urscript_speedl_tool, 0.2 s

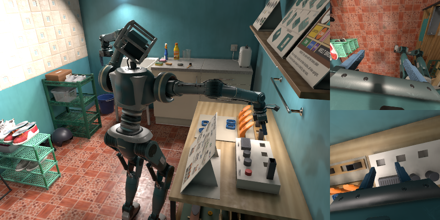R 557 687 1153, 30 95 -6, -25 1 -97, 54. L -475 458 1847, 0 100 0, 87 0 -49, 110. Base. Camera 870, -1 43 90, 100 3 0

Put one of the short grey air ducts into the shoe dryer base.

speedl(in_tool([-0.033, -0.178, 0.055, -0.02, -0.07, 0.00]), a=5) # right
rq_move(129) # right
speedl(in_tool([0.000, 0.000, 0.000, 0.00, 0.00, 0.00]), a=5) # left
rq_move(0) # left
set_base([0.000, 0.000, 0.00])
